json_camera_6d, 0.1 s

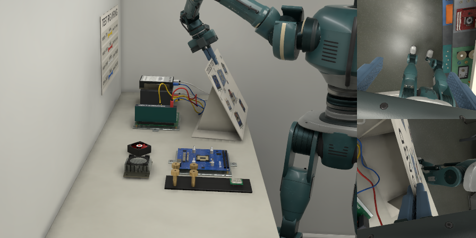R 143 -228 1996, 48 86 18, 86 -41 -31, 3. L 596 -85 1302, -3 94 33, -93 -15 34, 110. Base. Camera 678, 3 -94 -33
{"right": {"position": [0.143, -0.228, 1.996], "rotation": [0.191, -0.304, 0.933, 0.859, -0.409, -0.309], "gripper": 0.003}, "left": {"position": [0.596, -0.085, 1.302], "rotation": [-0.373, 0.291, -0.881, -0.927, -0.151, 0.343], "gripper": 0.110}, "base": [0.000, 0.000, 0.000]}

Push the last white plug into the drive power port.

{"right": {"position": [0.125, -0.231, 2.003], "rotation": [0.167, -0.326, 0.930, 0.863, -0.408, -0.298], "gripper": 0.000}, "left": {"position": [0.596, -0.085, 1.303], "rotation": [-0.373, 0.291, -0.881, -0.927, -0.150, 0.343], "gripper": 0.110}, "base": [0.000, 0.000, 0.000]}
